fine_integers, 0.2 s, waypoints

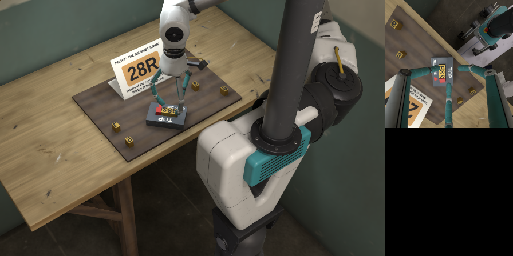R 492 -144 909, 0 0 -100, -26 97 0, 54, tips 0 -34 200, 29 17 200, -29 17 200. Base. Camera -389 467 2010, 52 -41 -75, -59 -81 3
49247,-14366,90887,-4094,31120,44,5435,0,-3351,19961,2927,1742,19957,-2876,1650,19975,0,0,0

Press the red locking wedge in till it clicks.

done
